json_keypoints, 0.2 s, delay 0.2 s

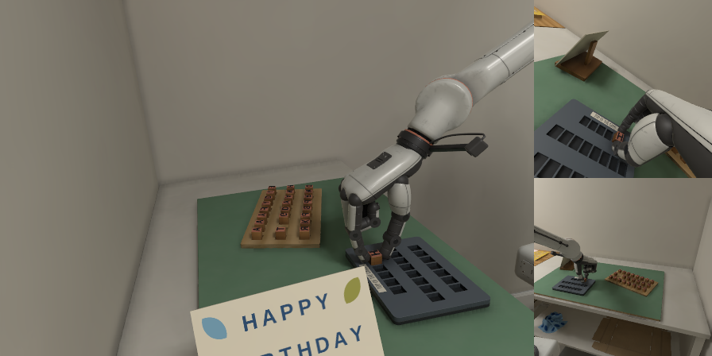R 551 -89 50, 5 4 -100, 99 -15 4, 8, tips 22 45 177, 23 84 178, 9 64 90, -14 61 79, -31 60 72. Base. Camera 890 456 431, -25 -91 -34, -95 30 -9
{"arm": {"points": [545.0, -94.7, 170.0, 537.1, -87.3, 49.7, 564.6, -91.5, 50.9], "thumb": [21.8, 44.8, 176.7], "index": [22.7, 84.1, 178.3], "middle": [9.2, 63.7, 89.5], "ring": [-14.0, 61.3, 79.4], "little": [-31.3, 59.6, 72.4]}, "base": [0.0, 0.0, 0.000]}

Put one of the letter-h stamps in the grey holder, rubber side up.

{"arm": {"points": [543.0, -94.0, 179.0, 530.6, -85.9, 58.5, 567.0, -91.5, 60.0], "thumb": [22.1, 36.2, 176.6], "index": [21.8, 95.5, 178.2], "middle": [9.2, 61.7, 93.5], "ring": [-14.0, 59.3, 84.4], "little": [-30.2, 56.6, 75.4]}, "base": [0.0, -0.1, 0.000]}
